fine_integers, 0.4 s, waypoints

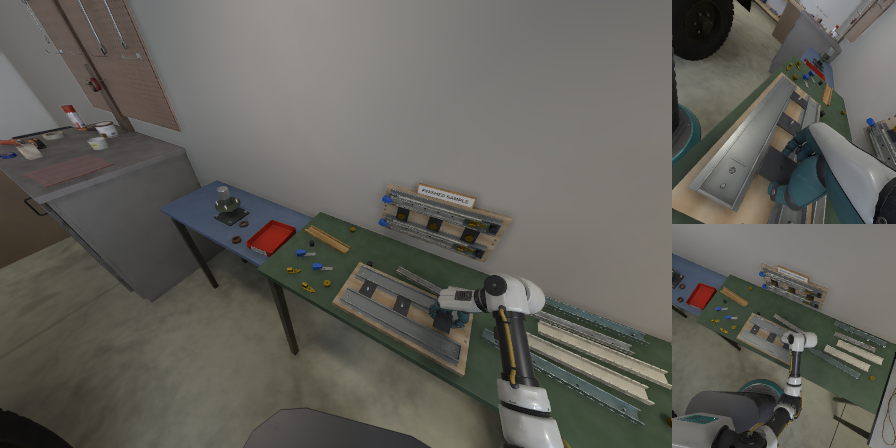R 461 -229 55, 0 0 -100, 34 94 0, 26, tips 15 18 124, 15 74 125, 6 45 63, -10 43 56, -22 42 51. Base. Camera 75 13 698, 75 16 -64, 20 -98 0
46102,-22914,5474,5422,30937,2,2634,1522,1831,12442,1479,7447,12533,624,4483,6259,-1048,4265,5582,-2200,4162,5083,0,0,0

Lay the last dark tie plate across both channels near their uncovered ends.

46094,-22893,4981,5423,30916,-13,1137,1614,3298,12162,1635,5964,12242,626,4491,6261,-1070,4290,5552,-2129,4081,5137,-3,1,-1
